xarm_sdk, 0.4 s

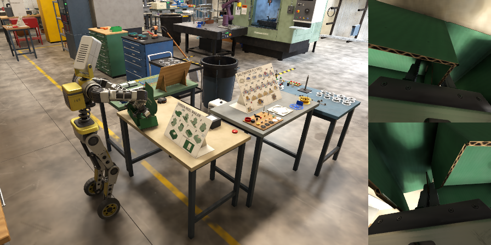R 474 -152 49, 44 3 -90, -7 100 0, 3. L 501 96 21, 33 -6 -94, 17 99 0, 44. Base. Camera -488 -1926 1120, 53 70 -48, 80 -61 0
right.set_servo_cartesian([474.4, -152.5, 49.2, 179.9, 26.2, -176.3])
right.set_gripper_position(20)
left.set_servo_cartesian([500.5, 95.5, 21.4, -180.0, 19.6, 170.1])
left.set_gripper_position(340)
base.move(0.0, 0.0, 0.0)

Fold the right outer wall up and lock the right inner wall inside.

right.set_servo_cartesian([475.0, -154.3, 46.2, 180.2, 25.9, -176.4])
right.set_gripper_position(28)
left.set_servo_cartesian([501.8, 95.8, 16.4, -179.8, 19.9, 170.1])
left.set_gripper_position(81)
base.move(0.1, 0.0, 0.0)
